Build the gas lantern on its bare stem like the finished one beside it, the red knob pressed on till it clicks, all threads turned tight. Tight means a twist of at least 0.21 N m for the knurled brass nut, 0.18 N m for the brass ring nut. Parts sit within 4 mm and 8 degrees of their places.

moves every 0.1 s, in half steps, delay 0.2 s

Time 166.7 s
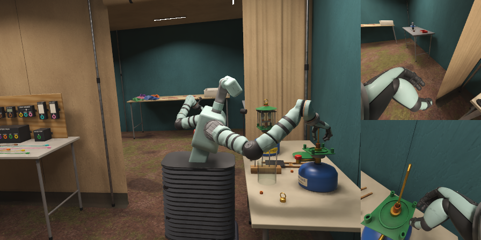C510 R655586570505594534599499488028t512519605i517559605m503559605e573591556 L547600841560574469476481405030t513482604i518439605m503440605e489604777

R454418459490488500500
R454418459490488500500
R454418459493488500500
R455420460493490500500
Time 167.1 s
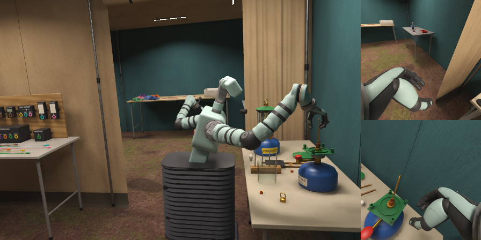C510 R645568560502596529600499497028t512519605i517559605m503559605e570578555 L547600841560574469476481405030t513482604i518439605m503440605e489604777

R463434467494492499500
R471448476494494499500
R481464484
R488476489497498500500
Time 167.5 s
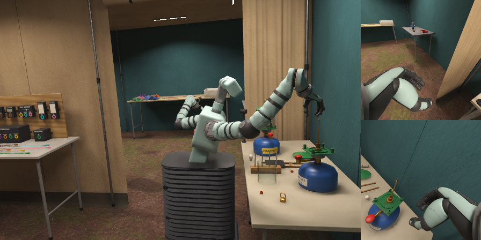C510 R637554552501597525600498504028t512519605i517559605m503559605e570567557 L547600841560574469476481405030t513482604i518439605m503440605e489604777

R492488496
hold
hold
B500500501
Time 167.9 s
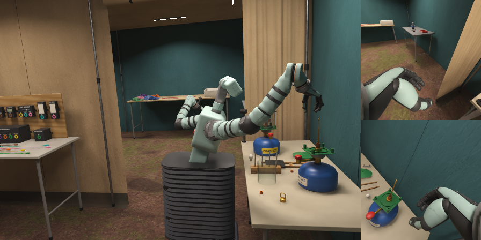C510 R636551551501597524600498505028t512519605i517559605m503559605e570565558 L547600841560574469476481405030t513482604i518439605m503440605e489604777

B499501508
B496503521
B493506536
B490507550
B488508560
